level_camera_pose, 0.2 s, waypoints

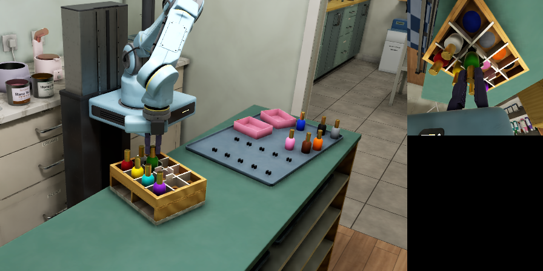R -87 510 1032, 0 100 0, 98 0 18, 14. Base. Camera 1524, 3 41 91, 100 -7 0
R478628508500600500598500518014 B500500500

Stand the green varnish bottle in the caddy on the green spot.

R478631508500600500598500518000
